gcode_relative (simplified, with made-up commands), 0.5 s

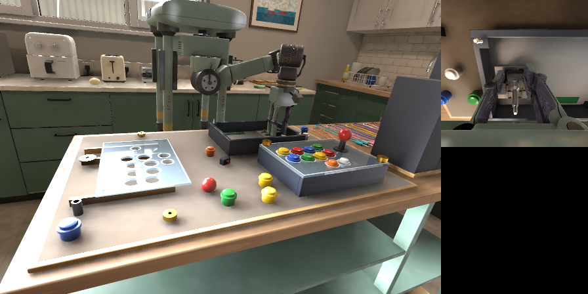R 577 156 59, 0 0 -100, -2 -100 0, 38. Base. Camera 1235 -357 305, -85 38 -38, 38 92 8

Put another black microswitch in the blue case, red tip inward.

G91 G1 X6.6 Y13.7 Z62.6 A0.0 B-0.1 C-0.5 S38.0
